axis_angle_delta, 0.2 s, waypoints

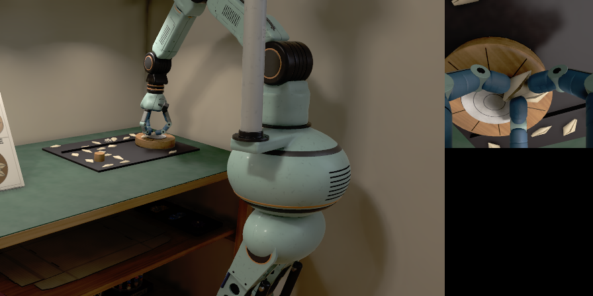R 538 -57 56, -1 4 -100, 76 64 2, 19, tips 0 -18 132, 16 9 133, -14 8 132. Base. Camera -804 1252 518, 60 -76 -25, -77 -63 9

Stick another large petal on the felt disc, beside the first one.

position: 0.0 0.0 -0.9; rotation: 0.02 -0.03 -1.00 0.3; gripper: 0.4; thumb: 0.0 0.4 -0.2; index: -0.3 -0.4 -0.2; middle: 0.2 -0.3 -0.1
base: 0.0 0.0 0.0
